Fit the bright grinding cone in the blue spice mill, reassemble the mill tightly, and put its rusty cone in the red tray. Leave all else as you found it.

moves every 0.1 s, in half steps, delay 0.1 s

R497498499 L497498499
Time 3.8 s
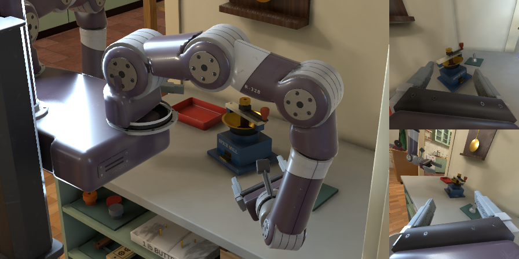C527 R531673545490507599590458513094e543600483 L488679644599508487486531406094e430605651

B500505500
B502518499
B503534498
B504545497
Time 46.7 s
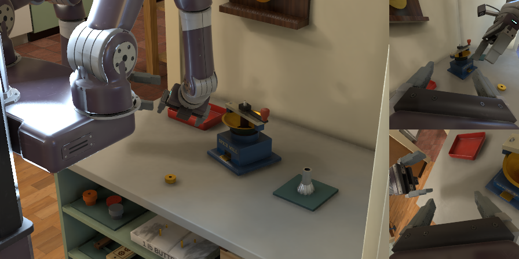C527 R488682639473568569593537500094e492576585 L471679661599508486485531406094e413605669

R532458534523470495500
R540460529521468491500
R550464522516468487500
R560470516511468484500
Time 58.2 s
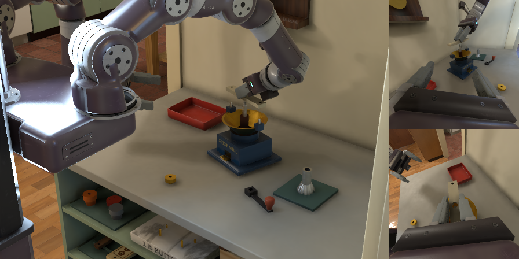C527 R530671647456557569583498555026e516589579 L471679661599508486485531406094e413605669

hold
R490486492
R481478481
R464486463
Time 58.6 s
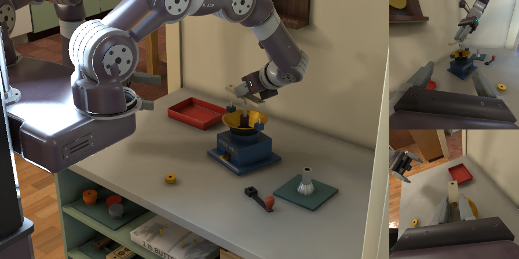C527 R529670646456557569583498555026e516588578 L471679661599508486485531406094e413605669

R447506448500500500500
R437526439
R434542438501500502500
R437558439
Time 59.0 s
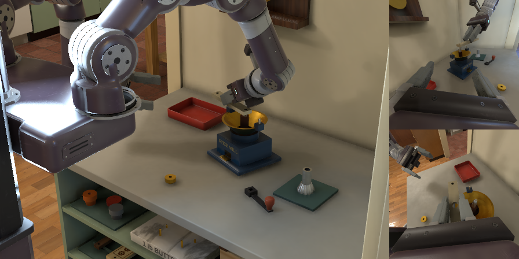C527 R519673635456557569584498555026e513582575 L471679661599507486485531406094e413605669

R441568443500500500500
R447574448
R452580455500502500500
R461588461
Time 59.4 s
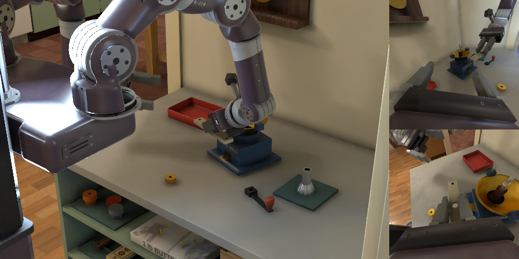C527 R507688624456557570584498554026e513589571 L471679661599508486485531406094e413605668

R470592469
R479590478
R486584485499502498500
R493566493
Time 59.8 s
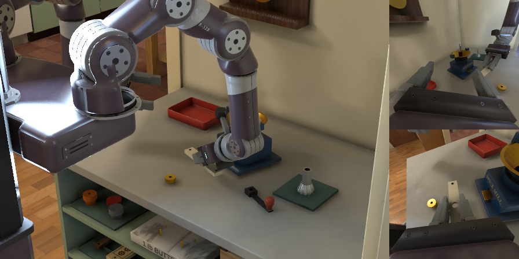C527 R502707619456556570584498554026e513606570 L471679661599508486485531406094e413605668

R498546497
R499530498
R499520498
hold
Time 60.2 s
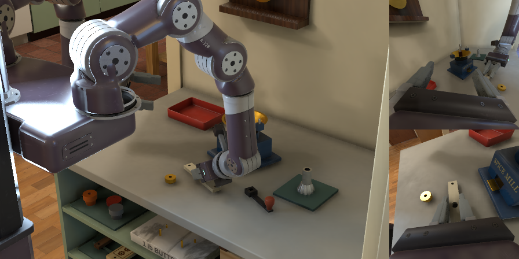C527 R501717618457557570585498553026e512617569 L471679661599508486485531406094e413605668

R502502499
hold
hold
R500504500500500500517 L512514507505496511500
R502500499 L524532518508492523500
